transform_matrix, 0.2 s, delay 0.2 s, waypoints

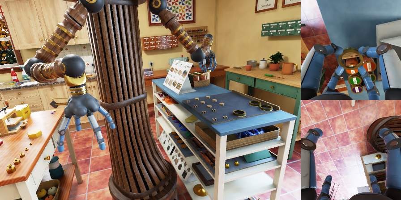R 376 -507 155, 0 0 -100, 0 100 0, 195, tips 0 -110 179, 109 0 179, 0 109 179, -109 0 179. L 138 810 180, 0 -1 -100, 10 -100 1, 66, tips 0 43 178, 43 0 178, 0 -43 178, -43 0 178. Base. Camera 1030 -733 505, -71 62 -33, 68 73 -9
right matrix: -1.000 0.000 -0.001 0.376 0.000 1.000 0.002 -0.507 0.001 0.002 -1.000 0.155; gripper: 0.195; thumb: 0.000 -0.110 0.179; index: 0.109 0.000 0.179; middle: 0.000 0.109 0.179; ring: -0.109 0.000 0.179
left matrix: 0.995 0.095 0.004 0.138 0.095 -0.995 -0.010 0.810 0.003 0.011 -1.000 0.180; gripper: 0.066; thumb: 0.000 0.043 0.178; index: 0.043 0.000 0.178; middle: 0.000 -0.043 0.178; ring: -0.043 0.000 0.178
base: 0.000 0.000 0.000

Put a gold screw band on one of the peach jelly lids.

right matrix: -1.000 0.000 -0.001 0.376 0.000 1.000 0.001 -0.507 0.001 0.001 -1.000 0.154
left matrix: 0.979 0.203 0.002 0.064 0.203 -0.979 -0.002 0.864 0.002 0.003 -1.000 0.182; gripper: 0.051; thumb: 0.000 0.036 0.176; index: 0.032 0.000 0.175; middle: 0.000 -0.033 0.175; ring: -0.032 0.000 0.175
base: 0.000 0.000 -0.001
